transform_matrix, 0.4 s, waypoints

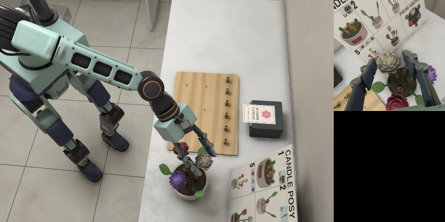R 735 22 251, 64 -4 -77, 0 -100 6, 61. Camera 916 -268 1162, -35 34 -87, 78 62 -7
matrix: 0.767 0.004 0.642 0.735 0.041 -0.998 -0.043 0.022 0.641 0.059 -0.766 0.251; gripper: 0.061

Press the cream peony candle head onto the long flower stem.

matrix: 0.767 0.004 0.642 0.733 0.042 -0.998 -0.044 0.023 0.641 0.060 -0.765 0.254; gripper: 0.066
